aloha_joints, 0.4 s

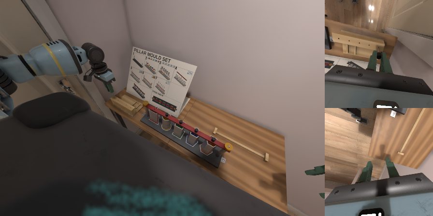R joints 116 72 -93 132 -83 93 -55, 339 -310 211, 0 0 -100, 91 41 0, 38. L joints 106 81 -98 96 90 -83 9, 409 529 124, -1 0 -100, 10 100 0, 13. Torso joints 485. Base. Head 28 51. Camera 123 36 552, 56 30 -77, 47 -88 0
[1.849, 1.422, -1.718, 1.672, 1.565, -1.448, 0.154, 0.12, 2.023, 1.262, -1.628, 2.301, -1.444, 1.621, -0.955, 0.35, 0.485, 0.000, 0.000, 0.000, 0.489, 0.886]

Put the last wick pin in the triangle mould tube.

[1.999, 1.424, -1.684, 1.683, 1.605, -1.622, 0.162, 0.06, 2.026, 1.262, -1.626, 2.301, -1.442, 1.623, -0.954, 0.35, 0.485, 0.000, 0.000, 0.000, 0.487, 0.886]
